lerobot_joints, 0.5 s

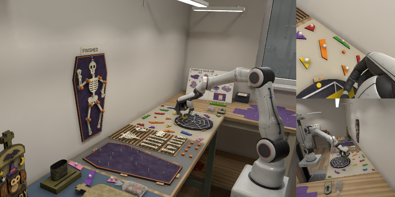R joints 29 16 96 17 43 -59, 659 -238 44, 1 -1 -100, 100 1 1, 0, tips 25 52 154, 26 81 156, 9 63 91, -14 60 82, -31 58 74. Torso joints 306. Base. Camera -26 1282 641, 52 -81 -28, -83 -56 5
{"j1.pos": 29.0, "j2.pos": 16.2, "j3.pos": 96.3, "j4.pos": 17.3, "j5.pos": 43.2, "j6.pos": -59.2, "grip.pos": 0, "thumb_x.pos": 24.7, "thumb_y.pos": 52.0, "thumb_z.pos": 154.3, "index_x.pos": 26.2, "index_y.pos": 81.1, "index_z.pos": 155.7, "middle_x.pos": 9.2, "middle_y.pos": 63.5, "middle_z.pos": 91.3, "ring_x.pos": -14.2, "ring_y.pos": 59.8, "ring_z.pos": 81.8, "little_x.pos": -31.0, "little_y.pos": 58.4, "little_z.pos": 74.3, "t1.pos": 305.9, "forward.pos": 0.0, "left.pos": 0.0, "turn_left.pos": 0.0}

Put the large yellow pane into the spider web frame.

{"j1.pos": 26.7, "j2.pos": 13.3, "j3.pos": 101.1, "j4.pos": 19.4, "j5.pos": 42.0, "j6.pos": -60.7, "grip.pos": 0, "thumb_x.pos": 25.2, "thumb_y.pos": 55.3, "thumb_z.pos": 153.2, "index_x.pos": 26.4, "index_y.pos": 77.7, "index_z.pos": 154.5, "middle_x.pos": 9.2, "middle_y.pos": 63.6, "middle_z.pos": 90.1, "ring_x.pos": -14.5, "ring_y.pos": 61.0, "ring_z.pos": 79.7, "little_x.pos": -31.0, "little_y.pos": 59.4, "little_z.pos": 72.6, "t1.pos": 305.9, "forward.pos": 0.0, "left.pos": 0.0, "turn_left.pos": 0.0}
